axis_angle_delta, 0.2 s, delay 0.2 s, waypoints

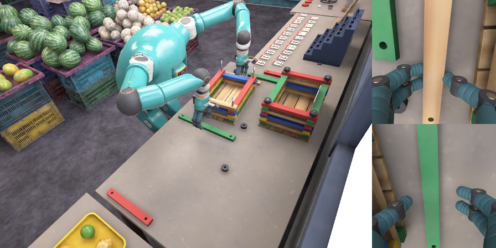R 400 -247 848, 0 0 -100, -15 -99 0, 61, tips 0 -39 145, 12 39 146, -12 39 146. L 439 194 822, 0 0 -100, -17 -99 0, 22, tips 0 19 144, 12 -20 145, -12 -20 146. Base. Camera 745 -940 1585, -39 61 -69, 89 45 -10

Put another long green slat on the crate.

right position: 0.0 0.1 0.1; rotation: -0.93 -0.36 -0.06 0.3; gripper: 6.1; thumb: 0.0 0.0 0.0; index: 0.0 0.0 0.0; middle: 0.0 0.0 0.0
left position: 0.0 -0.5 7.1; rotation: -0.36 0.05 0.93 0.6; gripper: 0.7; thumb: 0.0 -2.4 -1.2; index: 0.0 1.9 -0.8; middle: 0.0 2.0 -0.8
base: 0.1 0.1 0.0
